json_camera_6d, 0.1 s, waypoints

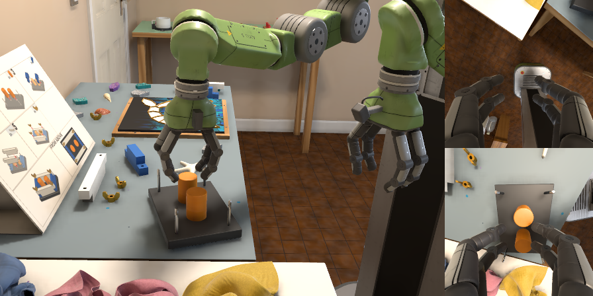R -67 42 882, -8 92 39, 94 -6 34, 42, tips 18 -29 147, 18 29 147, -18 29 147, -18 -29 147. L 268 43 776, -3 91 41, -53 -36 77, 51, tips 18 34 147, 18 -34 147, -18 -34 147, -18 34 147. Base. Camera 500, 3 -91 -40
{"right": {"position": [-0.067, 0.042, 0.882], "rotation": [-0.336, -0.391, 0.857, 0.938, -0.063, 0.340], "gripper": 0.042, "thumb": [0.018, -0.029, 0.147], "index": [0.018, 0.029, 0.147], "middle": [-0.018, 0.029, 0.147], "ring": [-0.018, -0.029, 0.147]}, "left": {"position": [0.268, 0.043, 0.776], "rotation": [-0.849, 0.189, -0.493, -0.527, -0.361, 0.769], "gripper": 0.051, "thumb": [0.018, 0.034, 0.147], "index": [0.018, -0.034, 0.147], "middle": [-0.018, -0.034, 0.147], "ring": [-0.018, 0.034, 0.147]}, "base": [0.000, 0.000, 0.000]}

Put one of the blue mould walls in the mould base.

{"right": {"position": [-0.127, 0.000, 0.972], "rotation": [-0.369, -0.387, 0.845, 0.919, -0.016, 0.394], "gripper": 0.042, "thumb": [0.018, -0.029, 0.146], "index": [0.018, 0.029, 0.147], "middle": [-0.018, 0.029, 0.147], "ring": [-0.018, -0.029, 0.147]}, "left": {"position": [0.268, 0.043, 0.777], "rotation": [-0.849, 0.188, -0.494, -0.527, -0.360, 0.770], "gripper": 0.052, "thumb": [0.018, 0.034, 0.147], "index": [0.018, -0.034, 0.147], "middle": [-0.018, -0.034, 0.147], "ring": [-0.018, 0.034, 0.147]}, "base": [0.000, 0.000, 0.000]}
